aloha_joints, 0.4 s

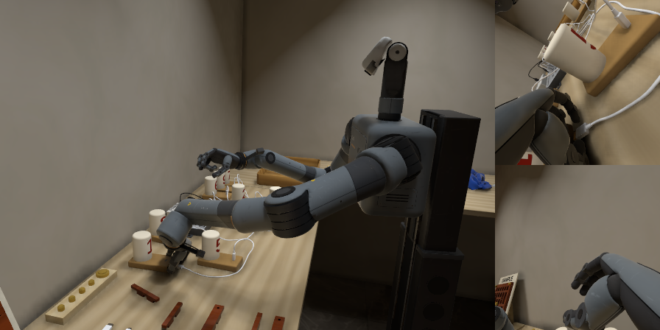R joints 6 38 -13 124 61 -22 32, 588 -106 260, 33 87 -37, 82 -7 57, 34, tips 17 22 124, 26 72 125, 6 72 125, -13 40 66. L joints 61 45 -72 74 114 -41 -81, 655 89 2, 31 -10 -95, 9 99 -8, 14, tips 17 -25 108, 26 -68 109, 6 -44 75, -13 -40 67. Torso joints 694. Base. Camera 357 1090 607, 8 -96 -26, -100 -9 3
[1.069, 0.781, -1.256, 1.286, 1.991, -0.720, -1.407, 0.15, 0.017, -0.025, 0.108, 0.026, -0.068, 0.109, 0.006, -0.044, 0.075, -0.013, -0.040, 0.067, 0.109, 0.671, -0.230, 2.159, 1.059, -0.376, 0.552, 0.36, 0.017, 0.022, 0.124, 0.026, 0.072, 0.125, 0.006, 0.072, 0.125, -0.013, 0.040, 0.066, 0.694, 0.000, 0.000, 0.000]

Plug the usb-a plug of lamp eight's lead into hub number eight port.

[1.065, 0.773, -1.254, 1.275, 1.991, -0.722, -1.414, 0.11, 0.017, -0.029, 0.107, 0.026, -0.063, 0.109, 0.006, -0.044, 0.075, -0.013, -0.040, 0.067, 0.111, 0.671, -0.232, 2.156, 1.060, -0.375, 0.551, 0.36, 0.017, 0.021, 0.124, 0.025, 0.072, 0.125, 0.006, 0.072, 0.125, -0.013, 0.040, 0.066, 0.694, 0.000, 0.000, 0.000]
